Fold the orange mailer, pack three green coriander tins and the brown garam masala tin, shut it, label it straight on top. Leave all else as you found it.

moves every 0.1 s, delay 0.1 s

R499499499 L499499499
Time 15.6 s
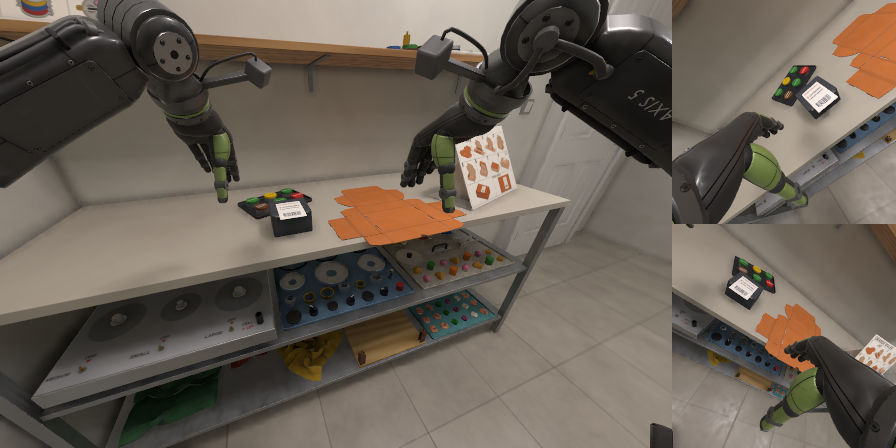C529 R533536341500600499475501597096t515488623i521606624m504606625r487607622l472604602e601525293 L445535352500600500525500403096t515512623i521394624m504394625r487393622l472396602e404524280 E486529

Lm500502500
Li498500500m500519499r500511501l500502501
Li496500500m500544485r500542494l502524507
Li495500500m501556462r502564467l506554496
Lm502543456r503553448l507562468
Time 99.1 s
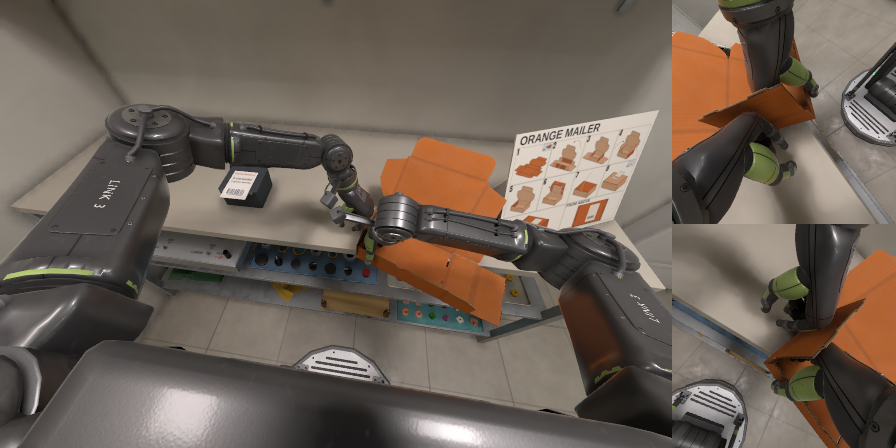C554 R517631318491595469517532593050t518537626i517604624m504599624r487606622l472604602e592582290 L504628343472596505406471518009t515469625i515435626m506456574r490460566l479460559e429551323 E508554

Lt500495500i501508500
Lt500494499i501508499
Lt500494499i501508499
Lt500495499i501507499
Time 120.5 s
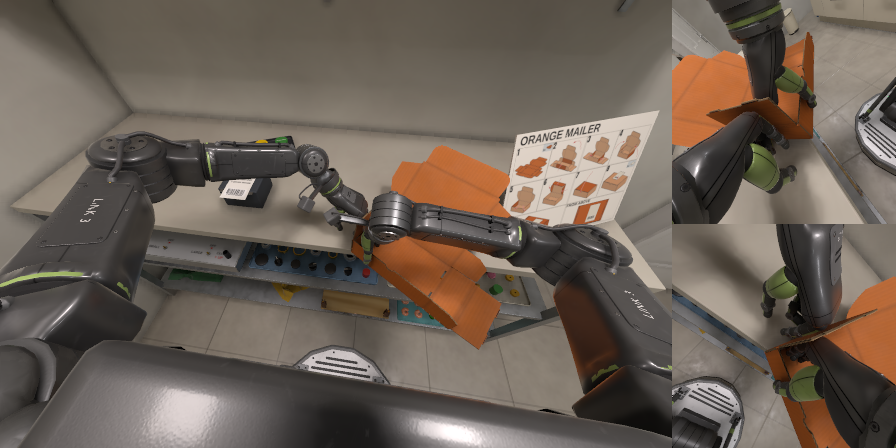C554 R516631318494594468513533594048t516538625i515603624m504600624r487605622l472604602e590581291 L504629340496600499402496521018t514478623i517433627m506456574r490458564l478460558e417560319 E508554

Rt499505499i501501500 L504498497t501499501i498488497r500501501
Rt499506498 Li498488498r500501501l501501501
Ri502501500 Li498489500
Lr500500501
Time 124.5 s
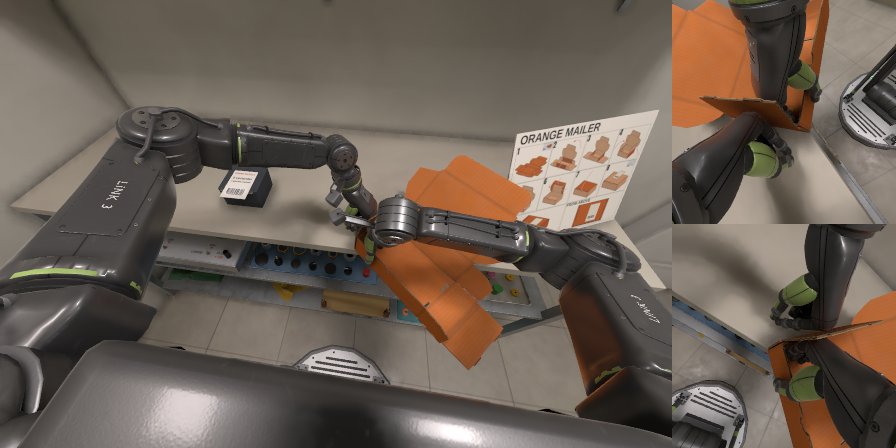C554 R517631317490595470516531594045t517541624i515602624m503599624r486603623l472604602e592582290 L506628342471596502406471518000t515459625i517447626m506456574r490460566l479461559e432552323 E508554

Lt502480491i504522490l501500497
Lt501489496i502513495m500500497r500500497l501499497
Lt501498499i501504499m500500497r500500497
Li501503499m500500497l500500498
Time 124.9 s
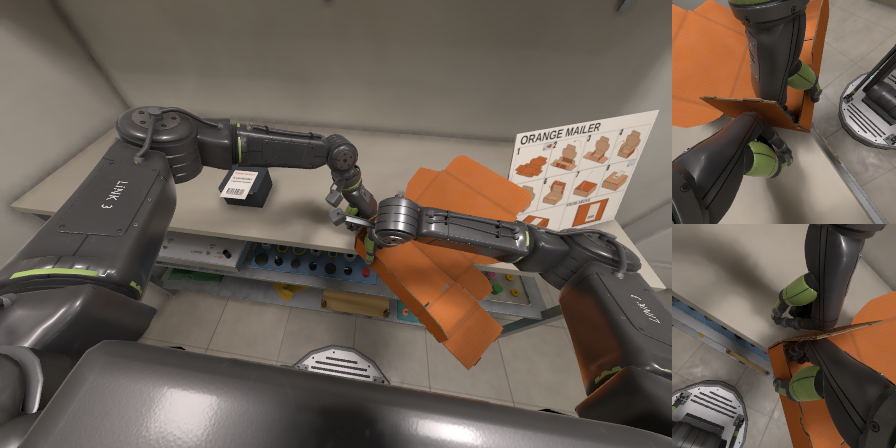C554 R517631317490595470516531594045t517541624i515602624m503599624r486603623l472604602e592582290 L506628342471596502406471518000t514458624i517449625m506456572r490460563l479461557e432552323 E508554

L507505488m500500497r500500497l500500498
L506505488m500500497r499499498l500499498
L505505488m500500499l500499499
L504505489r500499500
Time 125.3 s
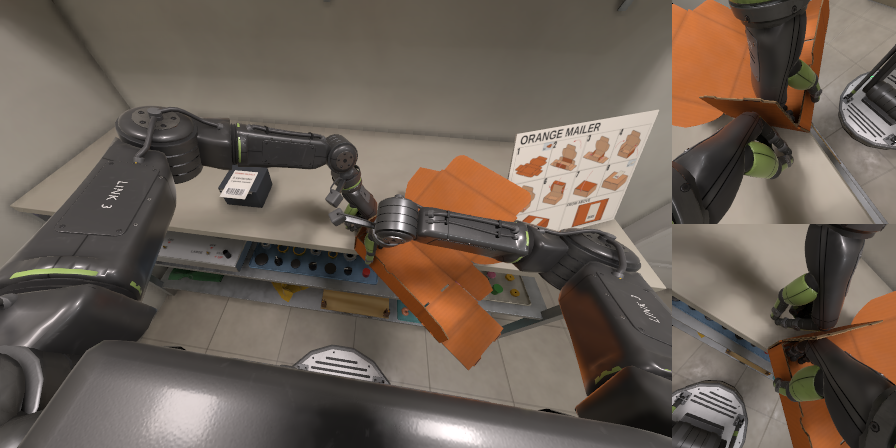C554 R517631317491595470516531594045t517541624i515602624m503599624r486603623l472604602e592582290 L506628342471596502406471518000t515459624i517448626m506456568r490460560l479460554e432552323 E508554

L504505489t500497499l500500501
L503505489r500500501
L502505489
L502505490
L501505490
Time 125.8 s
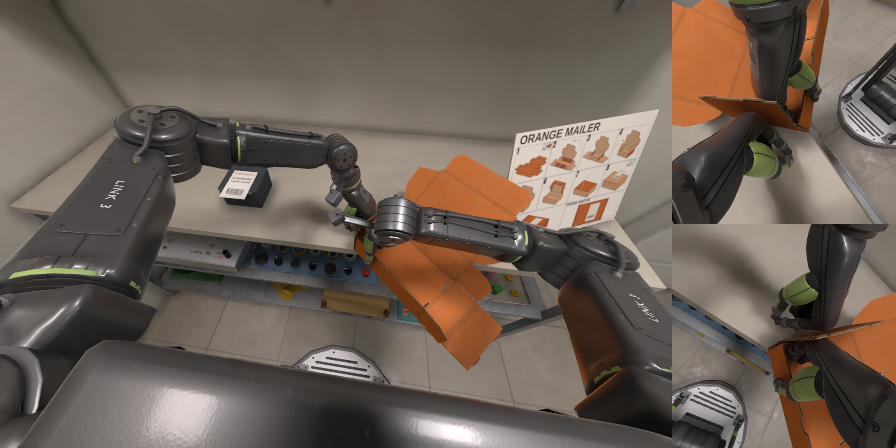C554 R516631317491595470516531594045t517541624i515602624m503599624r485603623l472604602e591582290 L505628342470595502406470518000t515459624i517448626m506456568r490459560l478459555e431552323 E508554

L501505490
L501505490
hold
hold
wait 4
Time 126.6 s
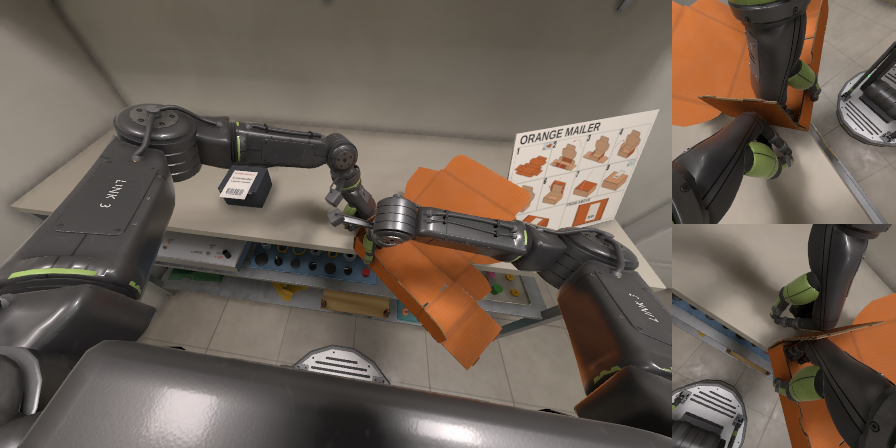C554 R516631317491595470515531594045t517541624i515602624m503599624r485602623l472604602e591582291 L505628342469595502407469518000t515459624i517448626m506456568r490459560l478459555e431551323 E508554

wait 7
Lt501498499
hold
hold
Lt500497499
hold
hold
L501505490502504498500
L499504490501504491500
L498502492500504488500e480508496
L498500493501504488500
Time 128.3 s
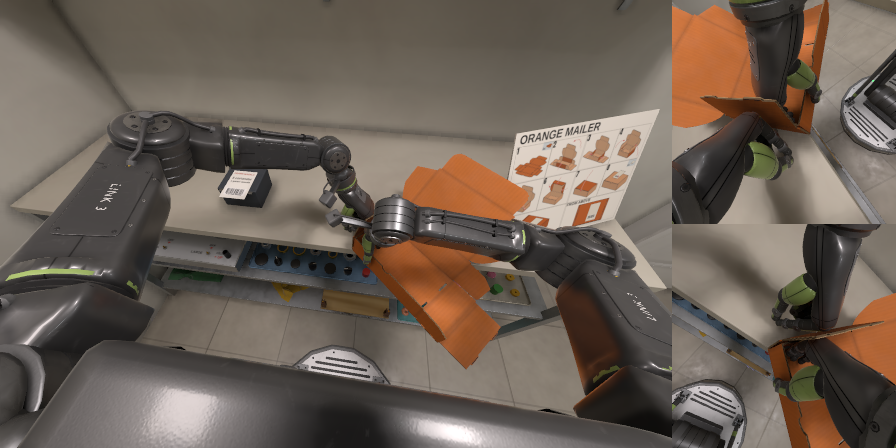C554 R515631317492595470514531594045t517541624i515603624m503600624r486603623l472604602e590582291 L504629341477597500404477518000t515460624i517448626m506456568r490459560l478459555e426554322 E508554

L500501494502503492500
L501503495502502497500
Rt499502499 L501505495
L501507495502502501500
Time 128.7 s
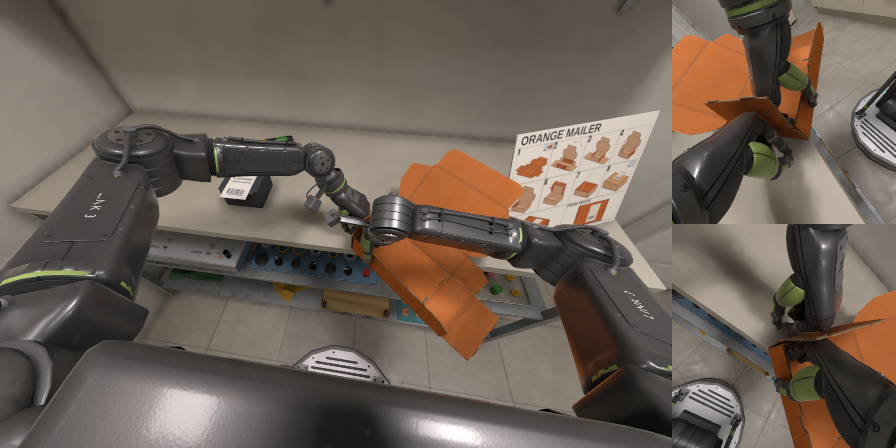C554 R515631317494595469512532594045t515541624i516603624m503600624r486604622l472604602e590581291 L505629341491600499402491520000t515460624i517448626m506456568r490459560l478459555e421558320 E508554

L500508495502502501500
L500508495502502501500
L501508495
L501508495
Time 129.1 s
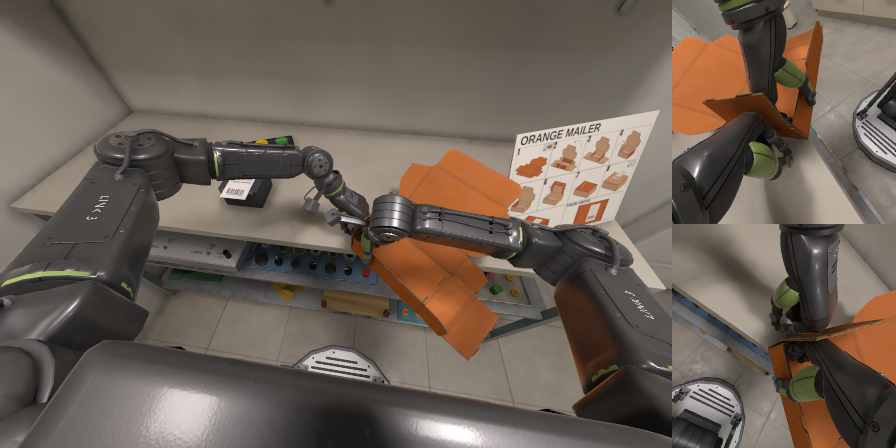C554 R515631317494595468512532594045t516542624i516603624m504600624r486604622l472604602e590581291 L504631341492600499402493520000t515460624i517448626m506456568r490459560l478459555e420560320 E508554

L501507495
hold
hold
hold
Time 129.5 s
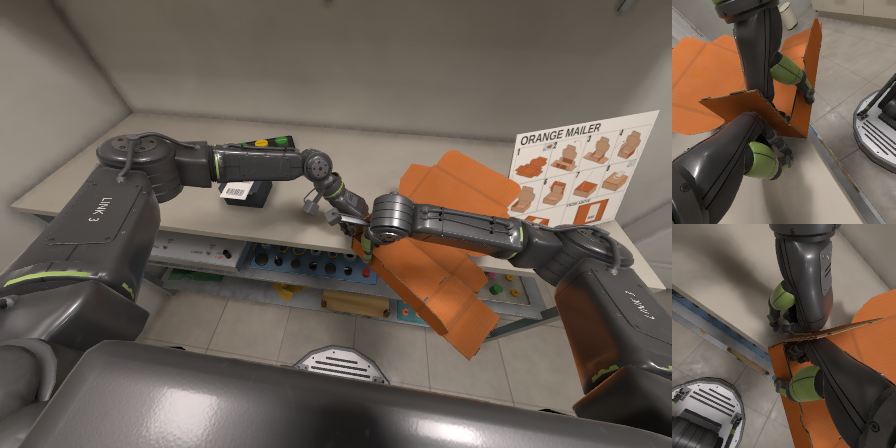C554 R515631317493595468512533594045t516542624i516603624m504600624r486604622l472604602e590581291 L504632341493600498402493520000t515460624i517448626m506456568r490459560l478459555e420561320 E508554

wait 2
L502504495
L502505495
hold
L501505495
L501506495
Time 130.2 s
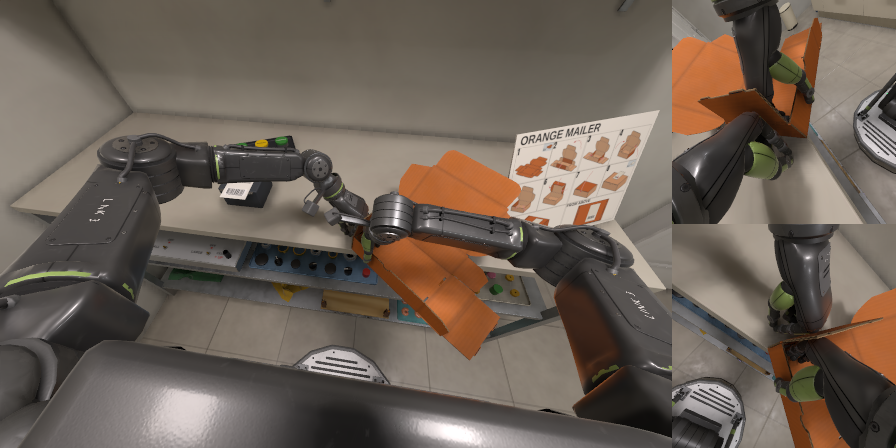C554 R515631317493595468513533594045t516542624i516603624m504600624r486604622l472604602e590581291 L504633341493600498402494520000t515460624i517448626m506456568r490459560l478459555e420561320 E508554

L502506495503501504500i501503499
L502505495
L502505495502502504500
L502504495502502504500i500503499
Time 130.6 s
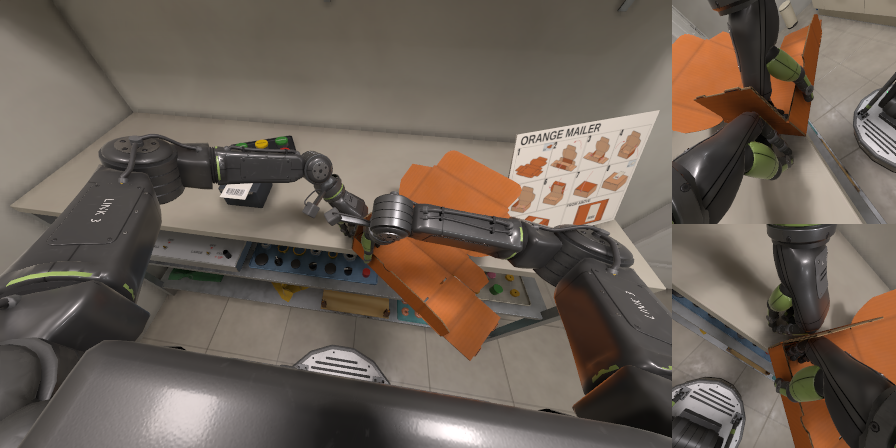C554 R515631317493595468513533594045t515541624i516603624m504600624r486604622l472604602e590581291 L504634341493600499402493520000t515460624i518448626m506456568r490459560l478459555e420562320 E508554

hold
hold
Rt500494500i505492501m500493501r501497499l500497502
hold
Rt500494501i505492501m500493501r501497499l500497502
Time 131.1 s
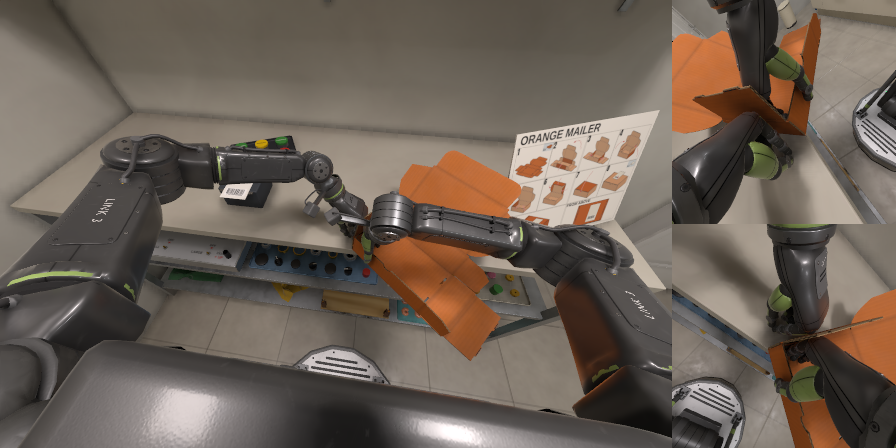C554 R515631317493594468513533594044t515541624i516601624m504599624r486604622l472604602e590581291 L504634341492600499402492520000t515460624i517448626m506456568r490459560l478459555e421562320 E508554

Rt500493501i503494501m500494501r501496500l501496502
Rt500492500i502494500m500495500r500495500
Rt500494500i501495500m500495500r500495500l501497502
Rt500496500i501496500m500495500r500495500l500498501
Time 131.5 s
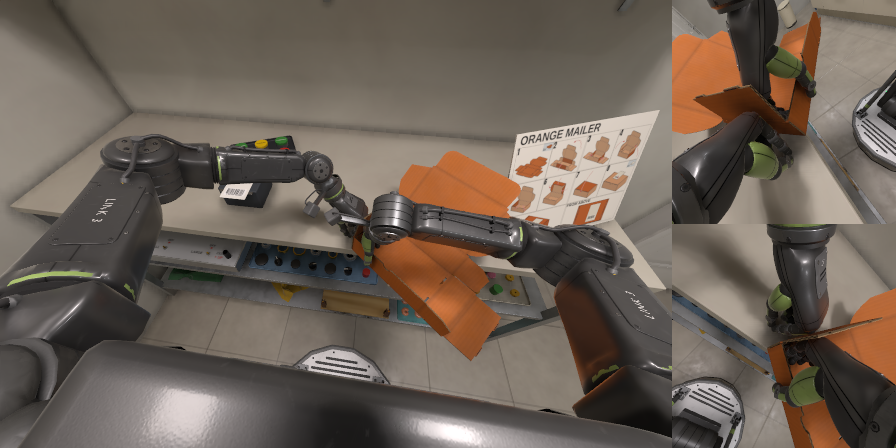C554 R515631317494595468513533594043t515532624i520591626m504590626r488598622l472599605e590581291 L504634341492600499402492520000t515460624i517448626m506456568r490459560l478459555e421562320 E508554

Rt500495500i501495500m500495500r500495500l500497501
Ri501495500m500495500r500495500l500495502
Rt500496500i500495500m500495500r500495500l500495502
Rt500496500i500495500m500495500r500495500l500494502
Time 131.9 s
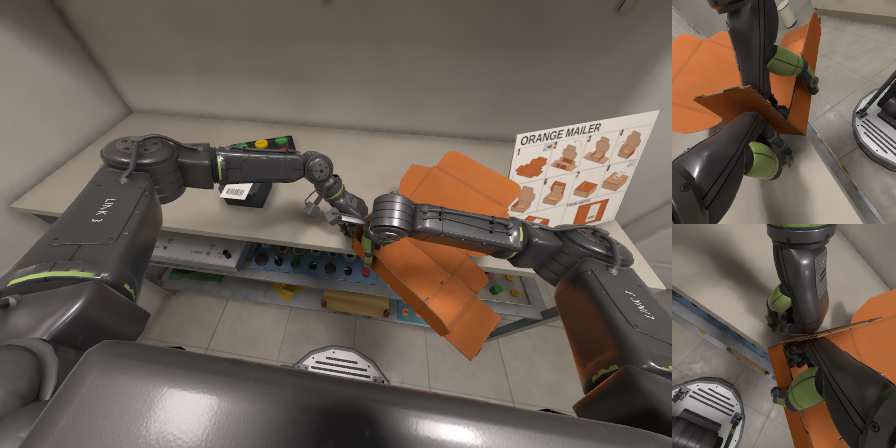C554 R515631317494595468513533594043t515526624i521584625m504584625r487592622l473593608e590581291 L504634341492600499402492520000t515460624i517448626m506456568r490459560l478459555e421562320 E508554

Rt500496500i500495500m500495500r500495500l499495501
Rt500496500i500495500m500495500r500495500l499497500
Rt500497500i500495500m500495500r500495500l499500499
Rt500497500i500495500m500495500r500495500l499502498
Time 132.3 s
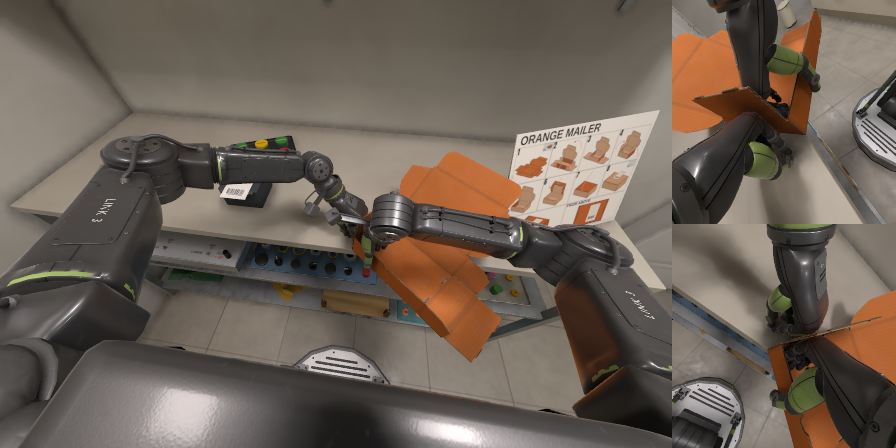C554 R515631317494595468513532594042t515522624i521579625m504578625r487586622l473583611e590581291 L504634341492600499402492520000t515460624i517448626m506456568r490459560l478459555e421562320 E508554

Ri500495500m500495500r500495500
Rt500498500i500495500m500495500r500495500
Ri500495500m500495500r500495500l500506499
Ri500495500m500495500r500495500
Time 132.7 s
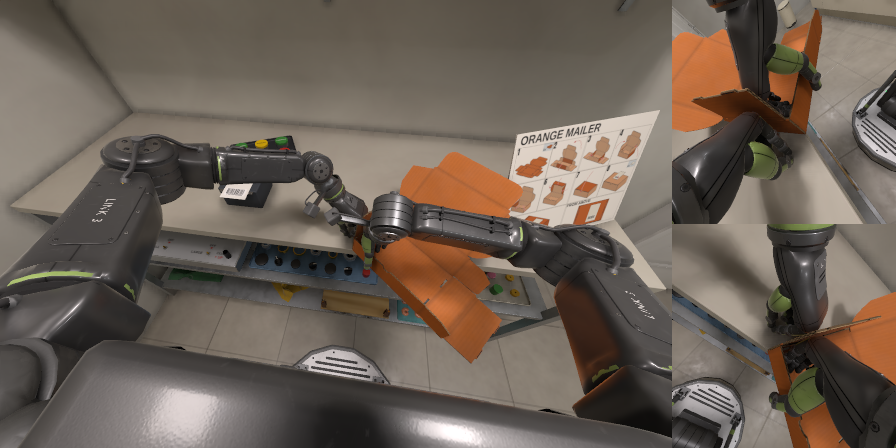C554 R515631317494595468512532594038t515519624i521573625m504572625r487580622l472585609e590581291 L504634341492600499402492520000t515460624i517448626m506456568r490459560l478459555e421562320 E508554

Rt500499500i500495500m500495500r500495500
Ri500495500m500495500r500495500
Ri500495500m500495500r500495500
Ri500495500m500495500r500495500
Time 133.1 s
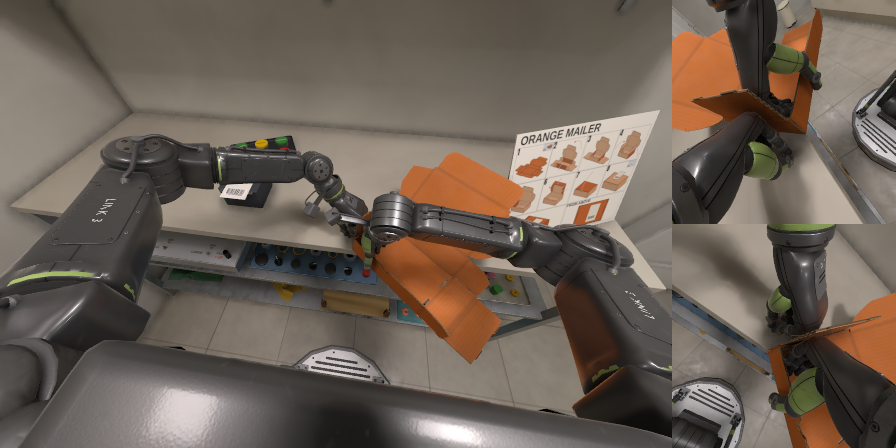C554 R515631318494595468512532594034t515518624i521567625m504566625r488574622l472590609e590581291 L504634341492600499402492520000t515460624i517448626m506456568r490459560l478459555e421562320 E508554

Ri500495500m500494500r500495500
Ri500494500m500494500r500495500 Li500504499
Ri500499500m500494500r500495500
Ri500501500m500494500r500495500
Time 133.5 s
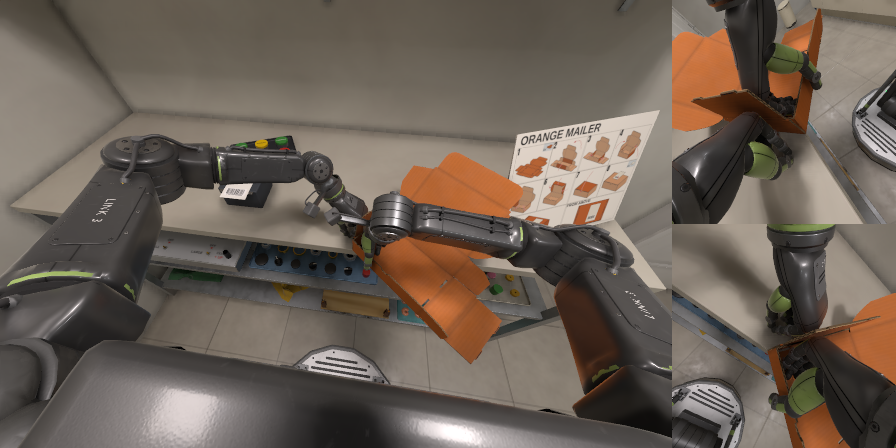C554 R515631318494595469512532594028t515517624i521562626m504559626r488568622l472590609e590581291 L504634341492600499402492520000t515459624i517448626m506456568r490459560l478459555e421562320 E508554

Rm500494499r500495500
Rt500502500i500498499m500499499r500493500l500499500
Rt501509499i500494498m500499499r500488500
Rt501515498i500490498m500499499l500499500
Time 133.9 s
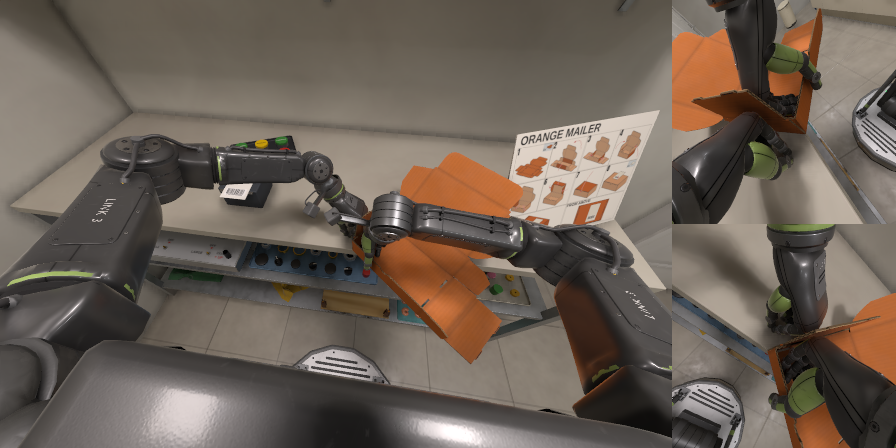C554 R515631318494595468512532594025t515518624i521562626m504553625r488562622l472590609e590581291 L504634341492600499402492520000t515460624i517448626m506456568r490459560l478459555e421562320 E508554

Rt501518496i500490497m500497498l500498500
Rt501513497
Rt500511498i499489497m500496499r500497500
Rt499506499l500499500
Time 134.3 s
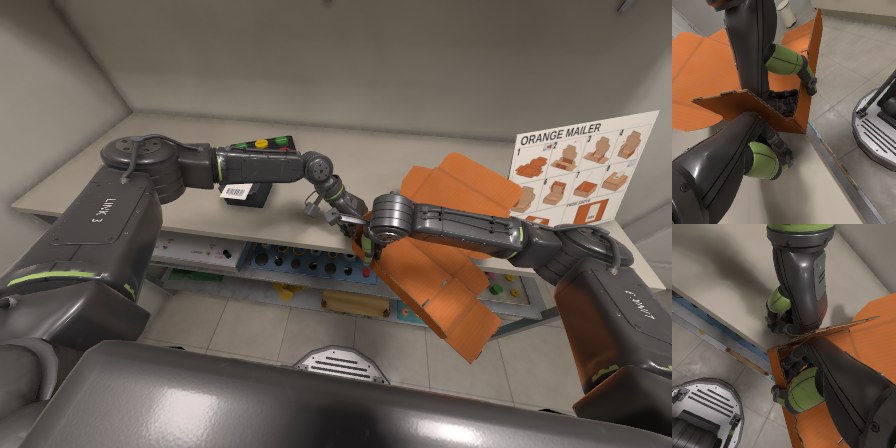C554 R515631318494595469513532594010t517530622i521559625m504551623r488552622l472587609e590581291 L504634341492600499402492520000t515460624i517448626m506456568r490459560l478459555e421562320 E508554

Rt499506499l500498500
Rt499507499i500488496m501497500r500498500
Ri500487496r500498500
Rt498508498r500498500l500499500
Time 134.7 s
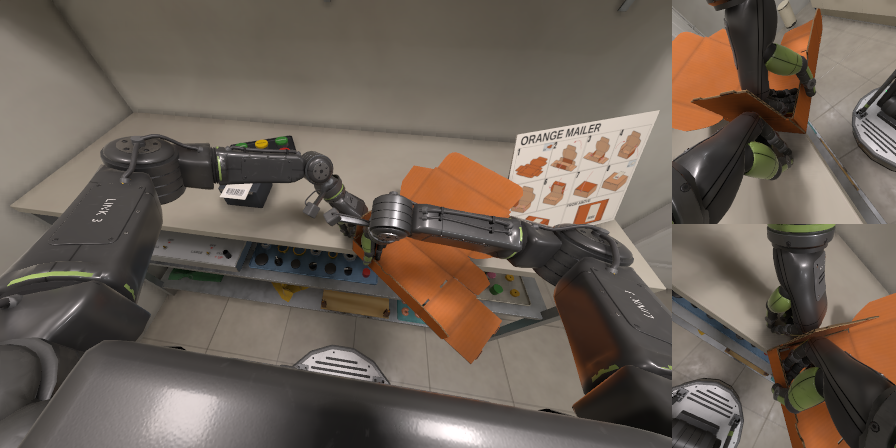C554 R515631318494595469513531594007t517531623i520558626m504548623r488549622l472585609e590581291 L504634341492600499402492520000t515460624i517448626m506456568r490459560l478459555e421562320 E508554

Rm500499500l500499500 Li501503499
hold
Rt498507498l500499500
hold
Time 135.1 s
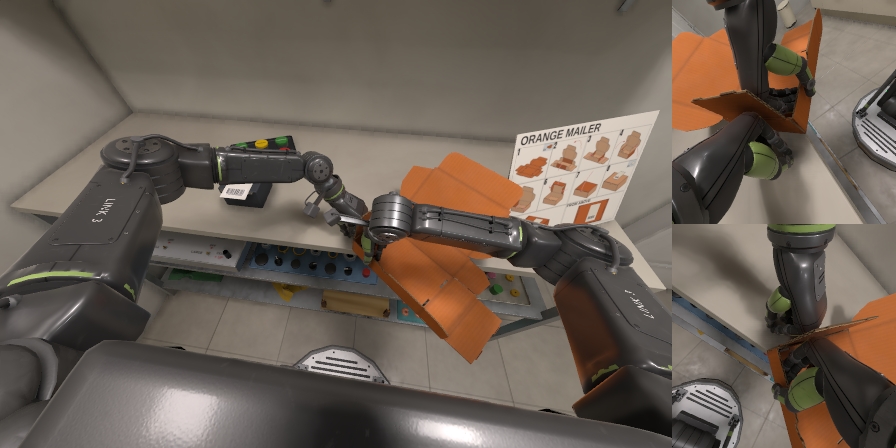C554 R515631318495595469513531594005t516531623i520557626m505546623r488547622l472583609e590581291 L504634341492600499402492520000t515460624i518448626m506456568r490459560l478459555e421562320 E508554

hold
hold
Rl500499500
hold
hold
hold
Rt497507498i500487495l500499500
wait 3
Li500504499
Rl500499500
hold
hold
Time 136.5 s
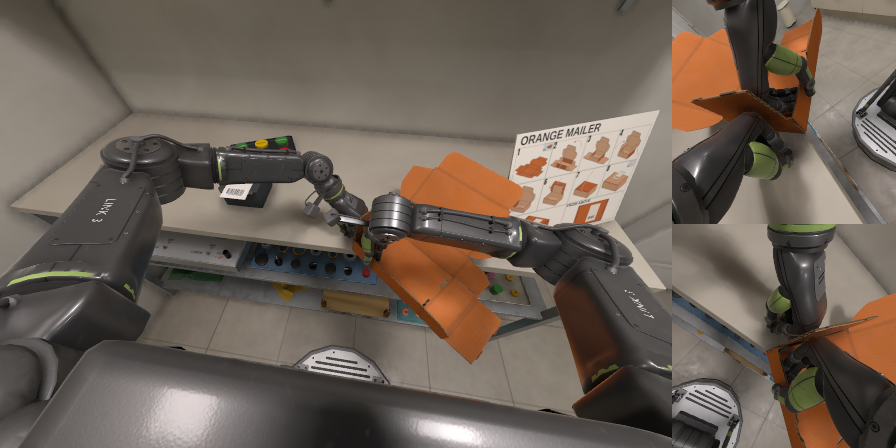C554 R516631318495595469513531594005t516531623i521557626m505546623r488547622l472581609e590581292 L504634341492600499402492520000t515460624i517448626m506456568r490459560l478459555e421562320 E508554

hold
Rt497506499l500498500 L499501496t501499499i500501499m500500501
L495501498t500510501i498488502m500500503r500500502l501501502
L492500500t500521501i498477501m500500506l500501504
Rt497511497i499485495m500497500l500498500 L490499502t500524500i498473500m500500506
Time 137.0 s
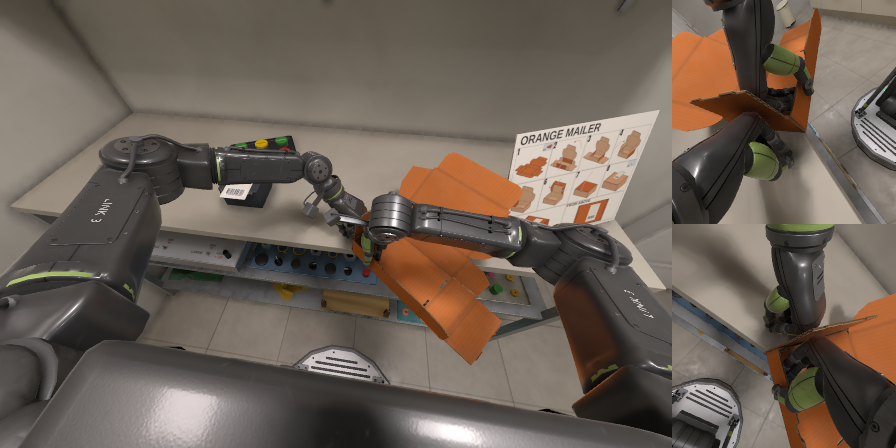C554 R515631318495595469513531594005t516530623i521555625m505546623r488547622l472579609e589581292 L503635340491600499403491521000t515462624i517449626m506456569r490459561l479460555e420562320 E508554

L489499503t500517500i498473498r500500502l500501503
Rt498513497i499488496 L490500503i498478497r500500502
Rt499514497i499488496m500498500l500498500 L491499503t500502500i499485497r500500502
L490499503r500500502
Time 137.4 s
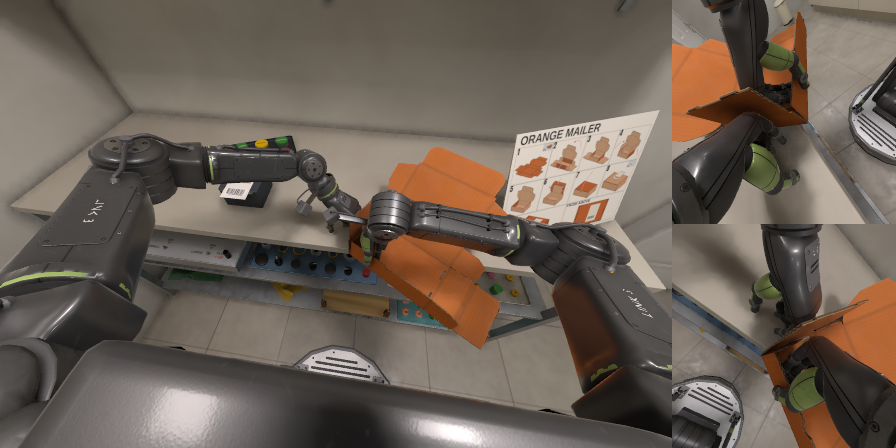C554 R515631318495594467512533594002t514530624i521551625m505543623r488547622l472577609e589581292 L499634342490599500403490521030t514484624i515422625m506456574r490459564l478461559e417561319 E508554

Rt500514496i499487495 L489498502i500497499
Rt501515496i499486495m500499499l501498500 L488497502t500499500i500501501r500501501e492496497
L486496503i500504501
L484496503i500505502
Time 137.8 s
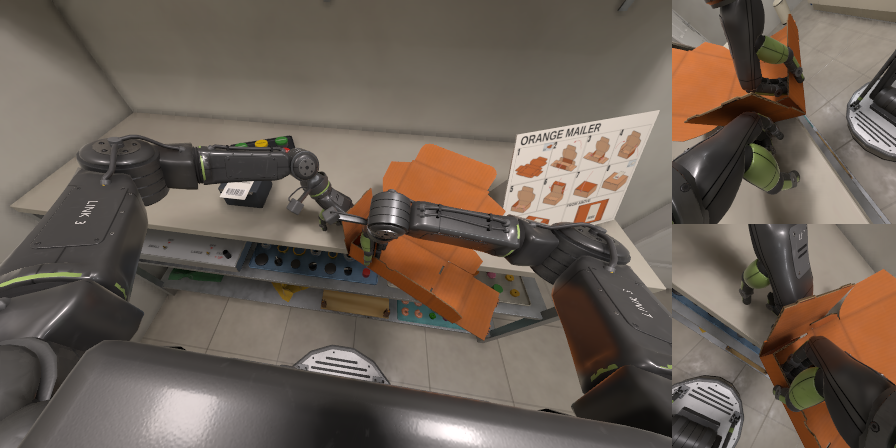C554 R515631318495594467512533594001t513531624i520551625m504543624r488547622l472576609e589581292 L494634343489599501403489521034t515485624i515414623m506456574r490459566l478461559e414561318 E508554

L481497502i500506501
Rt502516495l500499500 L479496502i500505501
L477495502500499500500
L477495502499497499500
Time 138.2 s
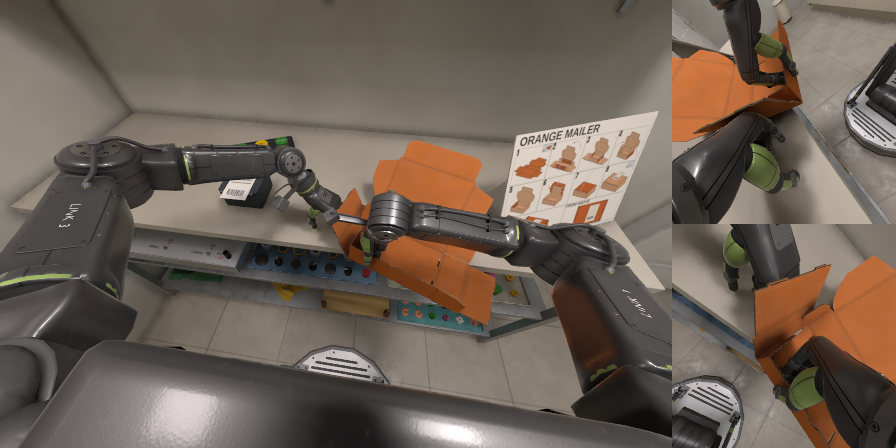C554 R515631318495594467512533594000t513531624i519548625m504543623r488547622l473574609e589581292 L486633345489599501403489521030t514484624i515421625m506456574r490460566l478461559e408560315 E508554

L477495501497492497500
L479496500495488496500e481499489
L484496500493485495500i500501500
L488497500493484494500
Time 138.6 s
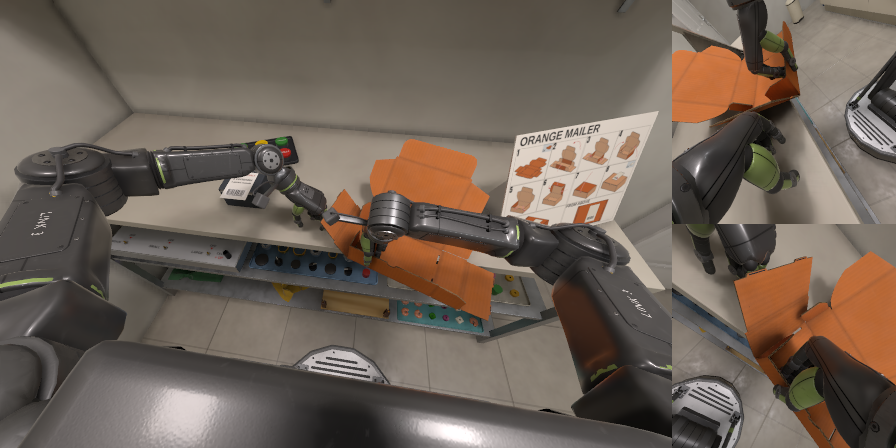C554 R515631318495594467512533594000t513531624i519548625m504543623r488547622l473574609e589581292 L476631345493600496401494511029t514484624i515422625m506456574r490460566l478461559e399560310 E508554

L490498499493484494500
L490498498493484495500
L490497499494483495500
L490497499494483494500
